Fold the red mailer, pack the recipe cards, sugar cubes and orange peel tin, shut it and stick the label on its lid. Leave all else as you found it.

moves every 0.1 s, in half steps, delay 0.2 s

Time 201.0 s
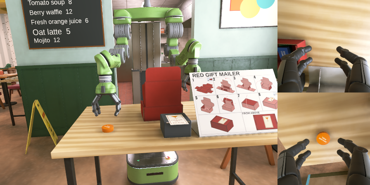C512 R465569457499600491600500491076t518454647i518546647m482546647r482454646e473503540 L587557520499600499599501510066t518542647i518459647m482459647r482541647e579517595

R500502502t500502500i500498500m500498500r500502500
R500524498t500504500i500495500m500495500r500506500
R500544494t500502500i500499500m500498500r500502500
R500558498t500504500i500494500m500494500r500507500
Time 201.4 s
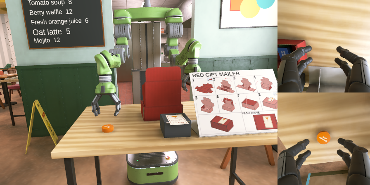C512 R465569457499599490600500491076t518454647i518546647m482546647r482454646e473503540 L587557521499600499599501510066t518542647i518459647m482459647r482541647e579517595

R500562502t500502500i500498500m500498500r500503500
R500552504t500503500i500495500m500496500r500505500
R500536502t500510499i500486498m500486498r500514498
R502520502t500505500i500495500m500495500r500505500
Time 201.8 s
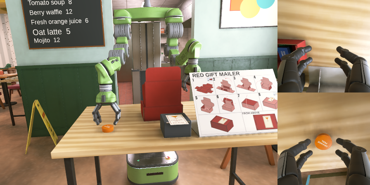C512 R465582456499600490600500491067t518458647i518541647m482541647r482460646e472505538 L587557521499600499599501510066t518542647i518459647m482459647r482541647e579517595

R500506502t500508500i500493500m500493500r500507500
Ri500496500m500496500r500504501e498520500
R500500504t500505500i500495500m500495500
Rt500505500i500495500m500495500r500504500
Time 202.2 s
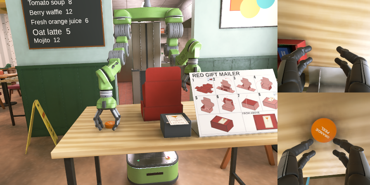C512 R465587456499599490600500491052t518465647i518533647m482534647r482468646e472506537 L587557521499600499599501510066t518542647i518459647m482459647r482541647e579517595

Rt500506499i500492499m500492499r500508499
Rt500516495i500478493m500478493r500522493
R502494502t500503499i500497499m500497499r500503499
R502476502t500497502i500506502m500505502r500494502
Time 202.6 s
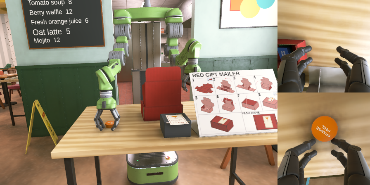C512 R465587456499599489600500491038t518472647i518527646m482527646r482474646e472507538 L587557521499600499599501510066t518542647i518459647m482459647r482541647e579517595

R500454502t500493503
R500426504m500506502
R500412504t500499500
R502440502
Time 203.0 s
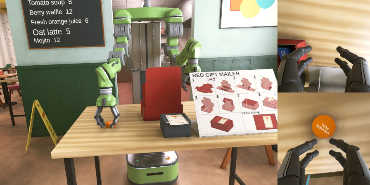C512 R465584456499599489600500491031t518476646i518523646m482523646r482478646e473507539 L587557521499600499599501510066t518542647i518459647m482459647r482541647e579517595

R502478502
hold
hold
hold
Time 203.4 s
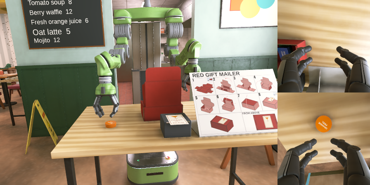C512 R465570456499599489600500491036t518474647i518526647m482526647r482474647e473504540 L587557521499600499599501510066t518542647i518459647m482459647r482541647e579517595

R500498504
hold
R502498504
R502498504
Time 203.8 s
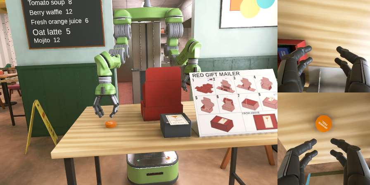C512 R465570456499599489600500491036t518474647i518526647m482526647r482474647e473504539 L587557521499600499599501510066t518542647i518459647m482459647r482541647e579517595

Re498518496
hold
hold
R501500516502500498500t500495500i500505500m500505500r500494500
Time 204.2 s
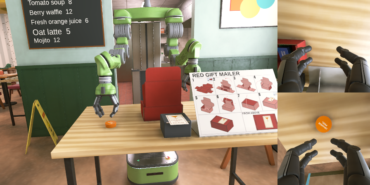C512 R465570456499599490600500491036t518474647i518526647m482526647r482474647e473505540 L587557521499600499599501510066t518542647i518459647m482459647r482541647e579517595

R504502528504500498500t500489500i500511500m500511500r500489500
R503504532506500500500t500484500i500515500m500516500r500484500
R504504530506500500500t500487500i500514500m500514500r500486500
R504504528506500500500t500492500
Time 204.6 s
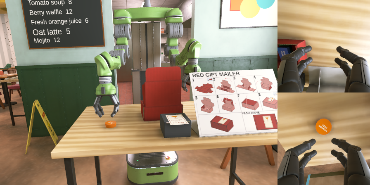C512 R465571459500600491600500491046t518469647i518531647m482530647r482469647e473506542 L587557521499600499599501510066t518542647i518459647m482459647r482541647e579517595

R504506524
R502508520504500498500
R503510518504500498500
R503512516504500500500
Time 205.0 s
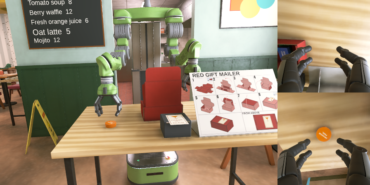C512 R466572465499600495600500491072t518456647i518544647m482544647r482456647e473509545 L587557521499600499599501510066t518542647i518459647m482459647r482541647e579517595

R503512514504500500500
R501512510504500498500
R501512508
R500512506502500500500
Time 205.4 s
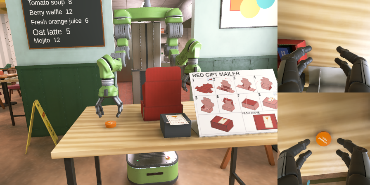C512 R467575468500600498600500491072t518456647i518544647m482544647r482456647e473510546 L587557521499600499599501510066t518542647i518459647m482459647r482541647e579517595

R500512506
Re502510494
hold
R502498502
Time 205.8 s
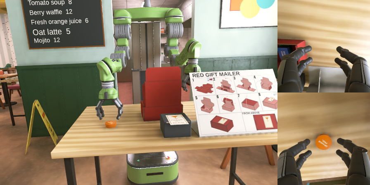C512 R467578469500600500600500491072t518456647i518544647m482544647r482456647e473510546 L587557521499600499599501510066t518542647i518459647m482459647r482541647e579517595

hold
hold
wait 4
R502518500
R502538500t500503500i500497500m500497500r500502500
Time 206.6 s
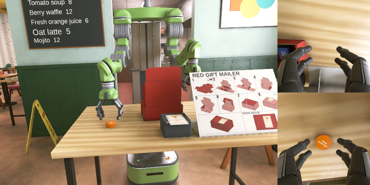C512 R467578469500600500600500491072t518456647i518544647m482544647r482456647e473511546 L587557521499600499599501510066t518542647i518459647m482459647r482541647e579517595

R502540502i500496500m500496500r500504500
R500532502500500500500t500510499i500485498m500485498r500515498
R500520502t500504500i500496500m500496500r500504500
R500506502t500507500i500494500m500494500r500506500
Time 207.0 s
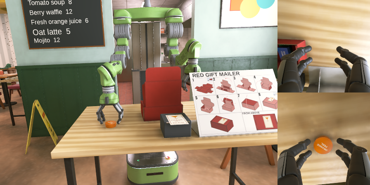C512 R467585469500600500600500491068t518458647i518542647m482542647r482457647e473512545 L587557521499600499599501510066t518542647i518459647m482459647r482541647e579517595

Rt500509501i500496501m500496501r500504501
Rt500510500r500505500
Rt500505500i500495500m500495500r500505500
Ri500495500m500495500r500505500
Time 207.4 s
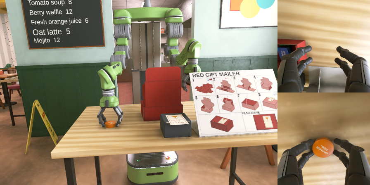C512 R467588469500600500600500491051t518467647i518534647m482534647r482466647e473513545 L587557521499600499599501510066t518542647i518459647m482459647r482541647e579517595

Rt500505499i500494499m500494499r500506499
R500496502t500515496i500482495m500481495r500518495
R500478502t500523492i500472489m500470489r500529489
R502460502t500519493i500474491m500472490r500526491
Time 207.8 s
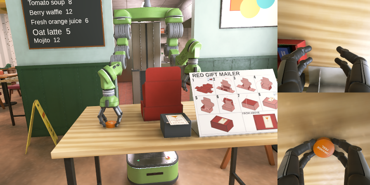C512 R467588469500600500600500491042t518472647i518529647m482530647r482470647e473513545 L587557521499600499599501510066t518542647i518459647m482459647r482541647e579517595

R502468502t500515495i500480494m500478493r500520494
Rt499512496i500483495m500482495r500516496
Rt499510497i500485496m500484496r500514497
Rt499509497i500487496m500485496r500512497
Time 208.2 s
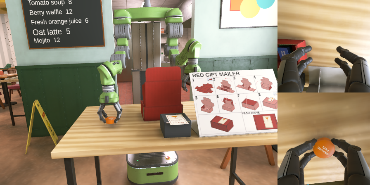C512 R467582469500600500600500491036t519475646i518527646m482529646r482473646e473512546 L587557521499600499599501510066t518542647i518459647m482459647r482541647e579517595

R500498502t500512496i500484495m500482495r500516495 L506496498500500502500t500497500i500503500m500503500r500497500
R500492504t500520493i500473490m500471490r500528490 L532474476499500514500t500495500i500505500m500505500r500495500
R500484504t500524491i500468487m500466486r500533487 L558452454498500528500t500495500r500495500
R502468500t499524491m500465486r500533487e500498498 L559442444497502534500t500495500i500505500m500505500r500495500
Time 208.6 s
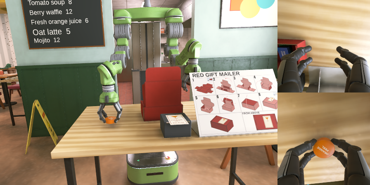C512 R467582469500600500600500491037t519474646i518527646m482529646r482472646e473512546 L588557520499600499599501510065t518541647i518460647m482459647r482540647e579516594

R502452504i500467487 L536444447497502534500t500495500i500505500m500505500r500495500
R506438527500496500500 L478468472495500534500t500495500i500505500m500505500r500495500
R510430553 L422494502495500534500t500495500i500505500m500505500r500495500
R513444583502496500500 L396508522495500534500t500495500i500505500m500505500r500495500
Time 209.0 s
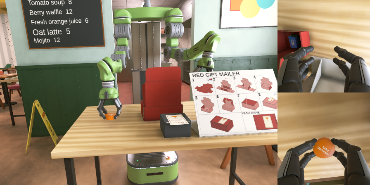C512 R467576469500600500600500491035t519476646i518527646m482528646r482473646e474511546 L597545509475597498596525509053t518534647i518466647m482465647r482534647e588505580

R518468606502494500500 L394514526495500534500t500495500i500505500m500506500r500495500
R523484614502494498500 L396520522497502534500t500495500i500505500m500506500r500495500e482538531
R525488610504494498500 L402530518497502536500t500495500i500505500m500506500r500495500
R538492603 L435556509497500536500t500495500i500505500m500506500r500495500
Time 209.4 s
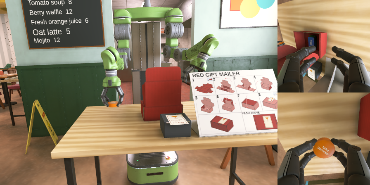C512 R470564485499600499600500495035t519475646i518526646m482528646r482473646e476514562 L577546511452587495587548508041t518528647i518471647m482471647r482529647e585507586

R555492595504496500500 L472578500497500534500t500495500i500505500m500506500r500495500
R576494574502494500500 L506578494496500530500t500495500i500505500m500506500r500495500
R596496552502494498500 L527564494496500524500t500495500i500505500m500506500r500495500
R608498531504496498500 L520536496t500495500i500505500m500506500r500495500
